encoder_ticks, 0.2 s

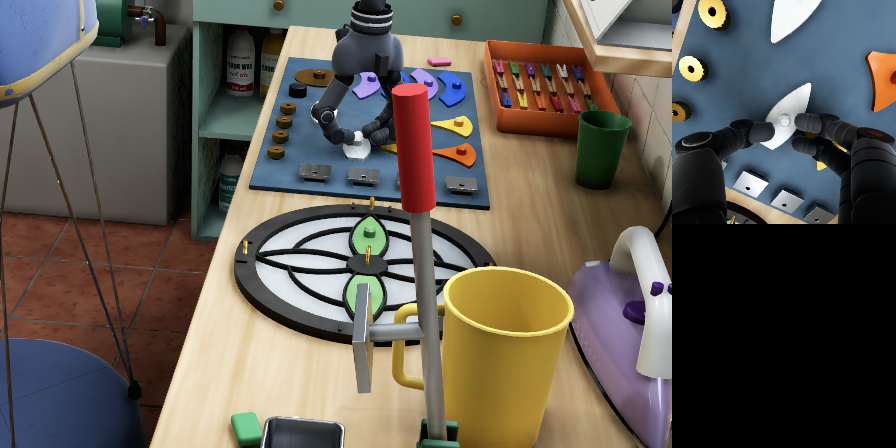R joints 109 24 -114 115 -69 9 142, 659 -41 863, -1 0 -100, 80 60 -1, 21, tips 0 -22 159, 15 21 160, -15 21 160. Torso joints 614. Base. Camera 869 -1579 1522, -14 88 -46, 98 19 7
3284,2320,750,3357,1268,2149,3664,21,0,-22,159,15,21,160,-15,21,160,614,0,0,2048

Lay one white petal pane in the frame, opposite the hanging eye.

3279,2319,749,3357,1270,2143,3665,20,0,-22,159,15,21,160,-15,20,160,614,0,0,2048
